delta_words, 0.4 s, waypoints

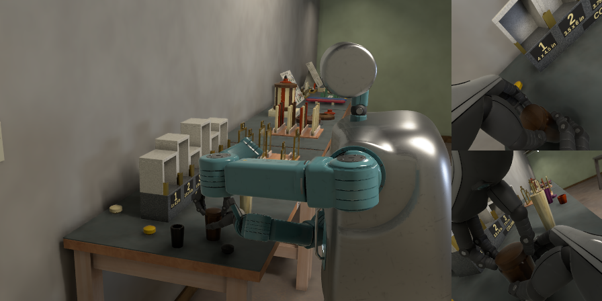R -26 569 1346, -82 39 42, 46 1 89, 43, tips 15 18 125, 21 75 125, 5 75 125. L -31 530 1347, -1 100 0, 95 1 -30, 43, tips 18 -18 124, 21 -76 126, 4 -75 125. Base. Camera 612, 0 25 97, 100 -1 0

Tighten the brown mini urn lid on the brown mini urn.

R left 1 tipaway 0 close 14t503533491i499479495m500489497 L down 1 cw 12 close 15t497486497i500510498m501506498 B500499500
